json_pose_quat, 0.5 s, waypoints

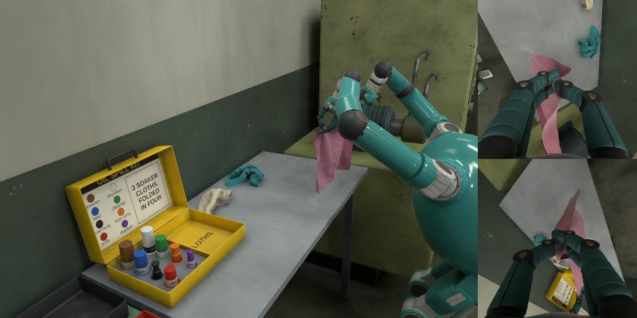R 451 -155 1172, 46 6 -89, -79 48 -38, 0, tips 0 0 143, 12 -1 146, -12 5 147. L 511 82 1176, 47 -3 -88, 85 -25 46, 0, tips 0 -1 143, 12 -4 149, -12 -4 148. Base. Camera -3 1491 1643, 51 -78 -37, -85 -53 -6
{"right": {"position": [0.451, -0.155, 1.172], "rotation": [0.219, -0.499, 0.833, -0.094], "gripper": 0.000, "thumb": [0.000, 0.000, 0.143], "index": [0.012, -0.001, 0.146], "middle": [-0.012, 0.005, 0.147]}, "left": {"position": [0.511, 0.082, 1.176], "rotation": [0.160, 0.770, 0.590, 0.180], "gripper": 0.000, "thumb": [0.000, -0.001, 0.143], "index": [0.012, -0.004, 0.149], "middle": [-0.012, -0.004, 0.148]}, "base": [0.000, 0.000, 0.000]}

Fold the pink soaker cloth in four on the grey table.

{"right": {"position": [0.441, -0.149, 1.171], "rotation": [0.226, -0.392, 0.889, -0.072], "thumb": [0.000, 0.027, 0.124], "index": [0.012, -0.024, 0.131], "middle": [-0.012, -0.020, 0.131]}, "left": {"position": [0.559, 0.066, 1.174], "rotation": [0.134, 0.836, 0.489, 0.211], "thumb": [0.000, -0.027, 0.124], "index": [0.012, 0.025, 0.130], "middle": [-0.012, 0.023, 0.130]}}
